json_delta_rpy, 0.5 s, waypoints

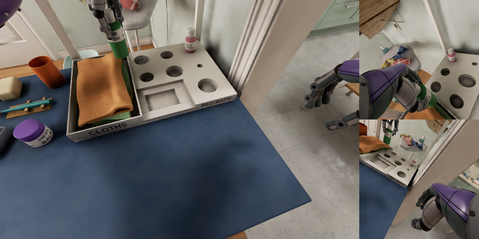R 405 -228 122, 0 0 -100, 94 35 0, 34, tips 15 22 124, 21 71 126, 4 71 125, -12 72 122. L 575 228 160, -1 0 -100, -100 -4 1, 35, tips 16 -20 124, 24 -70 125, 6 -69 125, -10 -42 56. Base. Head 8 56. Camera 198 10 355, 55 8 -83, 14 -99 0

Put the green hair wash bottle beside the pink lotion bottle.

{"right": {"position": {"x": 0.0, "y": -0.1, "z": -0.2}, "rotation": {"roll": 0.1, "pitch": 0.0, "yaw": 0.0}, "thumb": {"thumb_x": 0.0, "thumb_y": -0.7, "thumb_z": 0.1}, "index": {"index_x": 0.0, "index_y": -0.1, "index_z": 0.0}, "middle": {"middle_x": 0.0, "middle_y": 0.2, "middle_z": 0.2}, "ring": {"ring_x": -0.2, "ring_y": -0.4, "ring_z": 0.2}}, "left": {"position": {"x": 64.5, "y": -70.8, "z": -13.1}, "rotation": {"roll": 0.4, "pitch": -0.9, "yaw": -8.2}, "grip": 0.21, "thumb": {"thumb_x": 3.0, "thumb_y": -23.0, "thumb_z": -5.0}, "index": {"index_x": -1.4, "index_y": 10.5, "index_z": -2.5}, "middle": {"middle_x": -0.3, "middle_y": 11.5, "middle_z": -3.9}, "ring": {"ring_x": -1.0, "ring_y": -1.0, "ring_z": 0.0}}, "head": {"pan": 0.0, "tilt": -0.1}}
